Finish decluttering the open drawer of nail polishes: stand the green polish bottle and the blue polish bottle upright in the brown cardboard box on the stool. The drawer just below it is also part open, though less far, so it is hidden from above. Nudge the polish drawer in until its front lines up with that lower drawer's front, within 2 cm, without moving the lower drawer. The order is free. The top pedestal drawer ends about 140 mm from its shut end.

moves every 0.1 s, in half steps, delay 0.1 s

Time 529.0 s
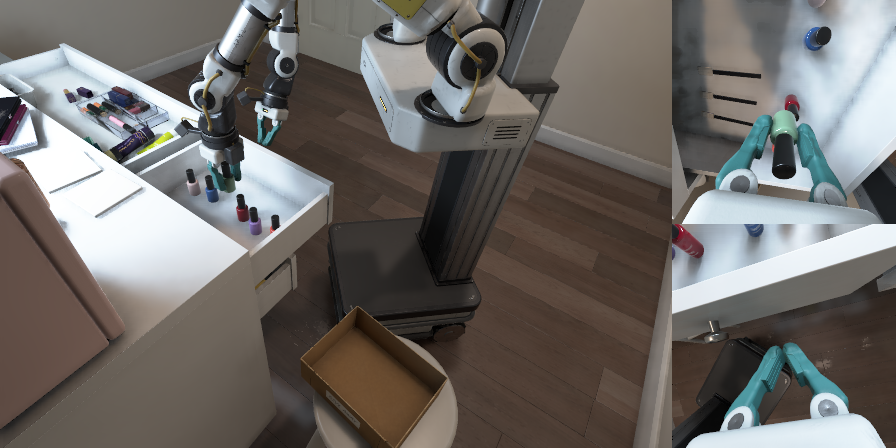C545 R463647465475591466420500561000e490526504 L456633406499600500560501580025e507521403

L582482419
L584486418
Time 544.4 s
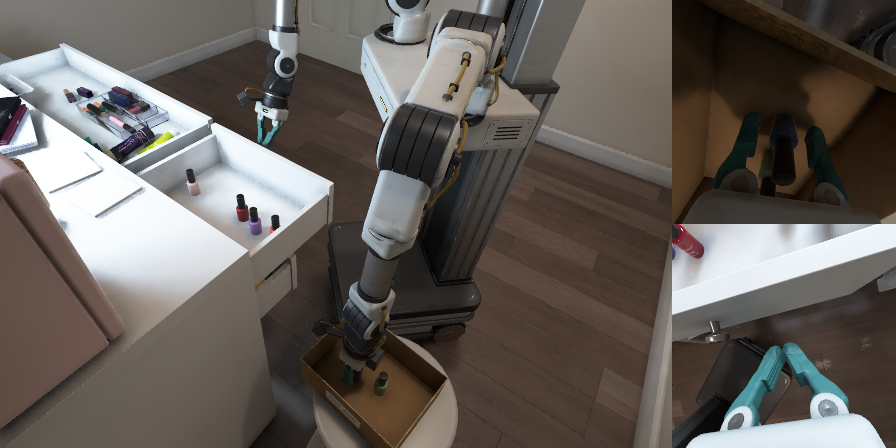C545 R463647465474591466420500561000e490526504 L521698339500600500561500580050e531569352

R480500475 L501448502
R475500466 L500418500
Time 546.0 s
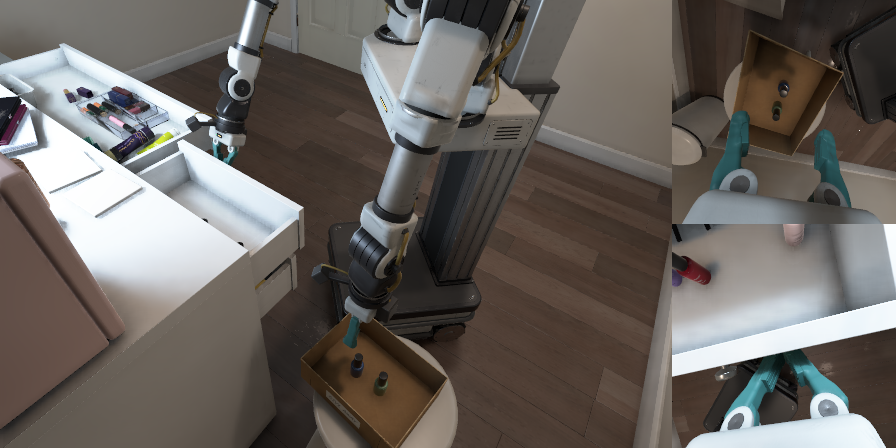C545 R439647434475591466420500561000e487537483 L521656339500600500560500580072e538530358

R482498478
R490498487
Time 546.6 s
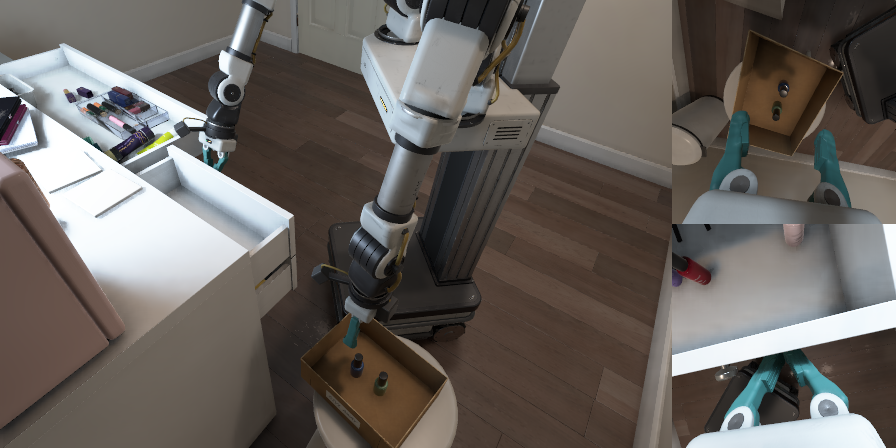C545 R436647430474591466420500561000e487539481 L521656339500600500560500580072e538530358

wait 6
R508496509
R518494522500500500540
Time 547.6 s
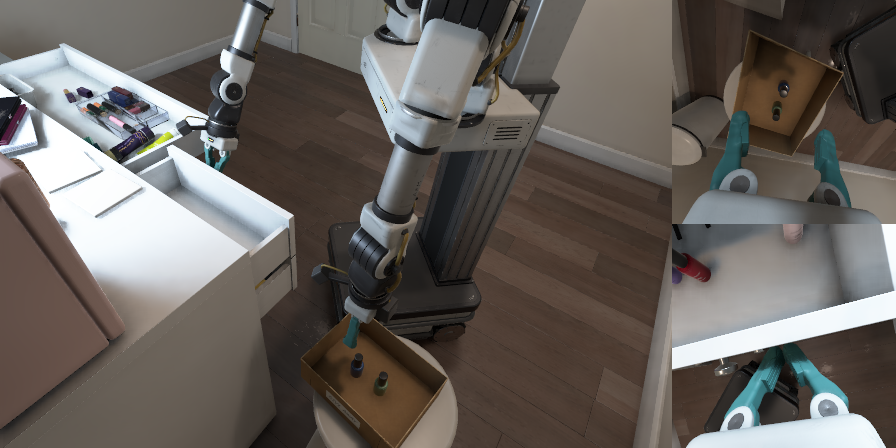C545 R438647433474591466420500561000e487536484 L521656339500600500560500580072e538529358

R550460566500500500540
R551448568500500500540
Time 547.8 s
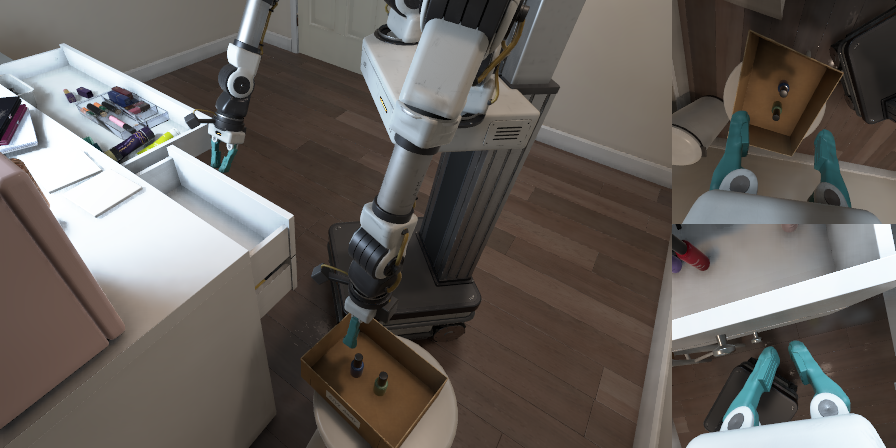C545 R442645437474591466420500561023e488533486 L521656339500600500560500580072e538529358

R546442561500500500532
R540442550
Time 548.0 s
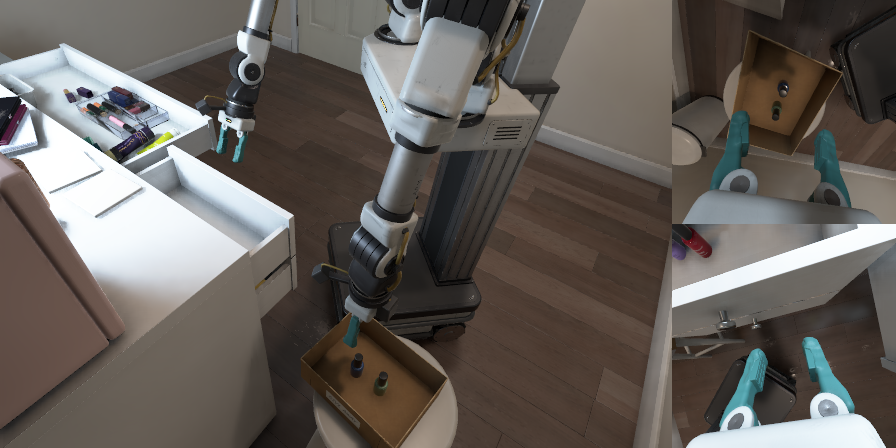C545 R448638446474590466421499561040e492523493 L521656340500600500560500580072e538529358

R529452536
R518468522
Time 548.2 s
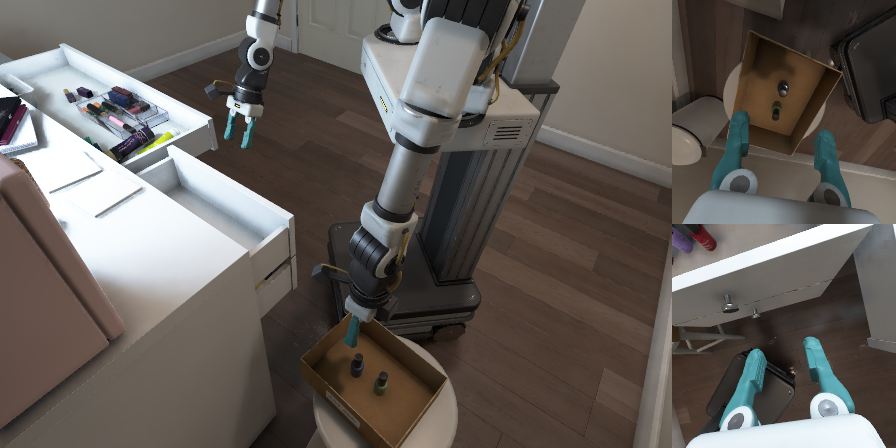C545 R451634449474590466421499561050e494520495 L521656340500600500560500580072e538529358

R509484511
hold
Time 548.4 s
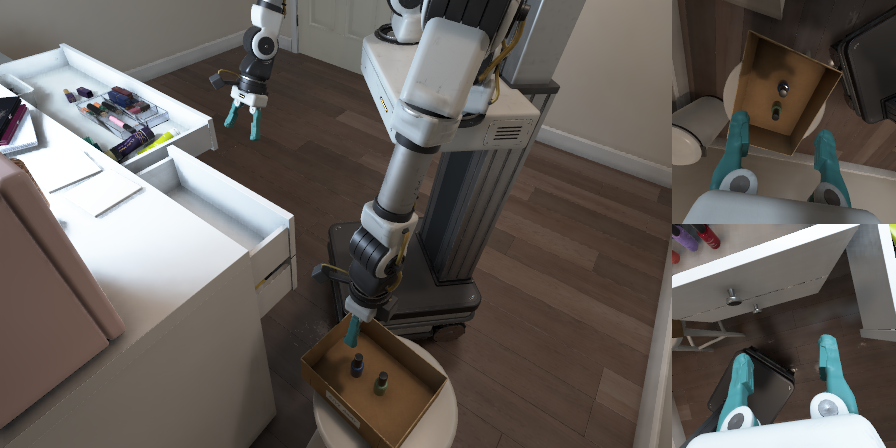C545 R453630452474590466421499561072e497517498 L521656340500600500560500580072e538529358

hold
hold
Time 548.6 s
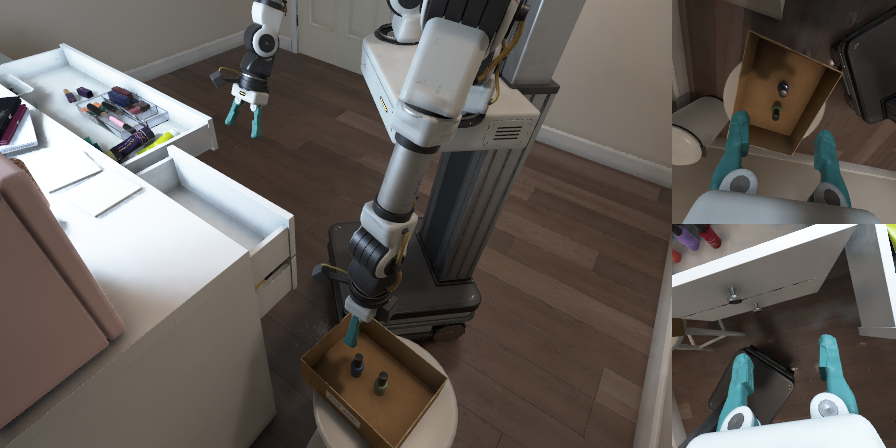C545 R453630452474591467421500561072e497517499 L521656340500600500560500580072e538529358

L501498502
hold
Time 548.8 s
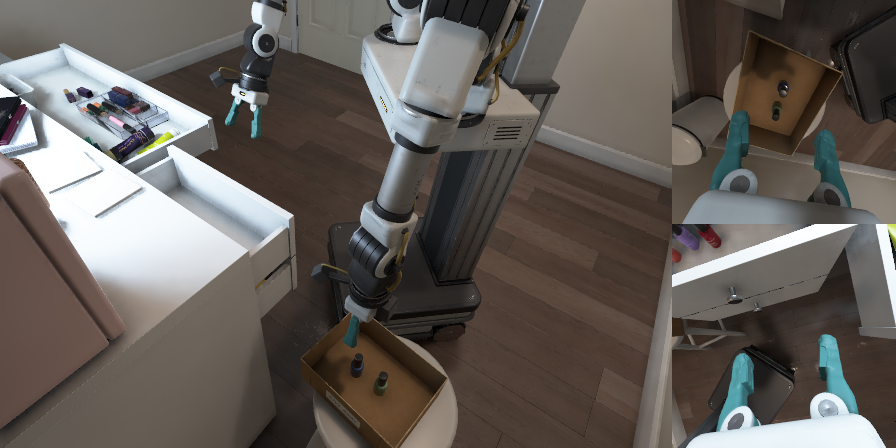C545 R453630452474591467420500561072e497517499 L521656340500600500560500580072e538529358

hold
hold
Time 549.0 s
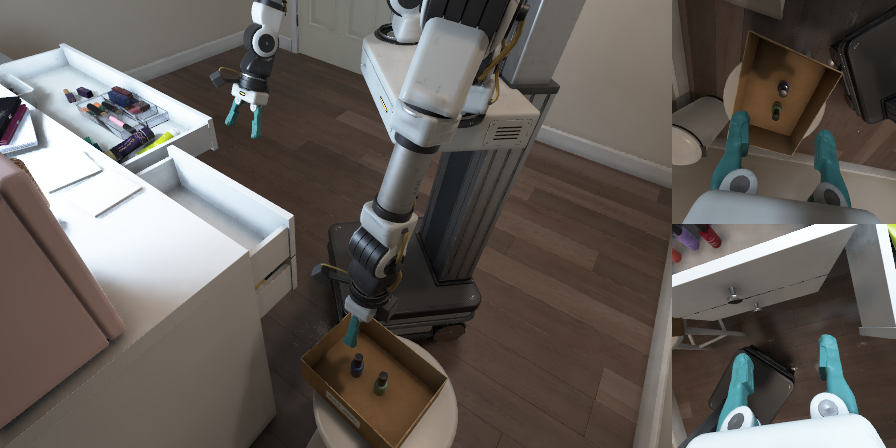C545 R453630452474591467420500561072e497517499 L521656340500600500560500580072e538529358

hold
hold
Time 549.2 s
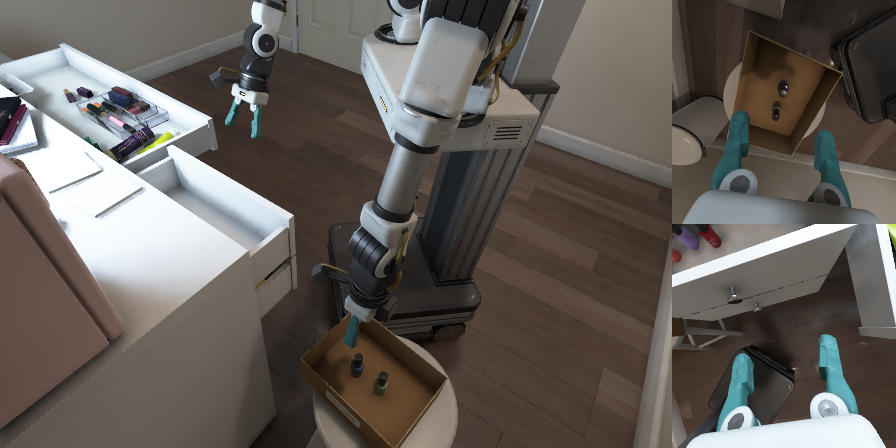C545 R453630452474591467420500561072e497517499 L521656340500600500560500580072e538529358

done
